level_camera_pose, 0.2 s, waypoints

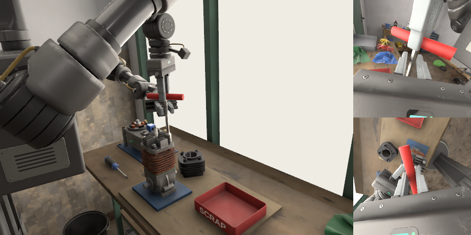R -52 198 789, 0 100 0, -34 0 -94, 19. L -47 243 783, 25 0 -97, -97 0 -25, 22. Base. Camera 565, -2 32 95, 100 6 0
R487550447500600500466500406019 L488561446525500403403500475022 B500500500

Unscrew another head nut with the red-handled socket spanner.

R487549447500600500503500400000 L488561446525500403403500475019
